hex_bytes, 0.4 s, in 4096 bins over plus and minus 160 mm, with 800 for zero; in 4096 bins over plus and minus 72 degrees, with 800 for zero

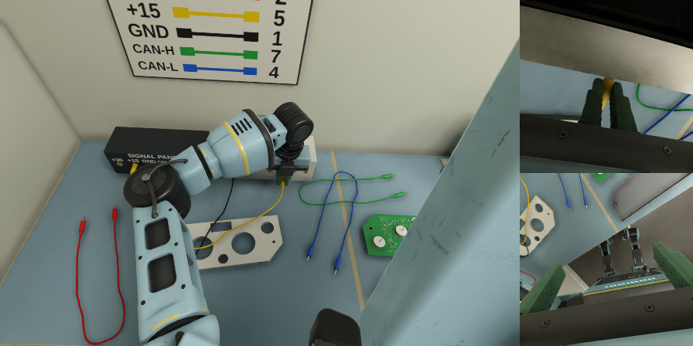R 272 224 159, 0 100 0, 93 0 -36, 110. L 93 611 448, 1 100 0, 100 -1 -2, 11. Base. Camera 662, 4 79 61, 100 -5 0

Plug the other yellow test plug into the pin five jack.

80080080080080080000088F8067FE800800800FF5800800800
